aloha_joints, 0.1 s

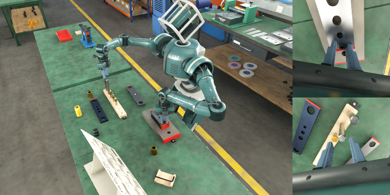R joints 89 51 -77 92 -90 102 86, 495 -276 192, 0 0 -100, -70 -71 0, 36. L joints 68 70 -76 135 80 -90 130, 316 255 86, 1 0 -100, -92 40 0, 22. Torso joints 382. Base. Camera 860 1149 1067, -34 -72 -61, -89 46 -4
[1.186, 1.229, -1.328, 2.358, 1.390, -1.576, 2.272, 0.20, 1.554, 0.884, -1.351, 1.611, -1.572, 1.775, 1.508, 0.33, 0.382, 0.000, 0.000, 0.000]

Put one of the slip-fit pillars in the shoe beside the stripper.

[1.173, 1.224, -1.313, 2.356, 1.388, -1.584, 2.507, 0.01, 1.554, 0.883, -1.352, 1.609, -1.572, 1.775, 1.507, 0.33, 0.382, 0.000, 0.000, 0.000]
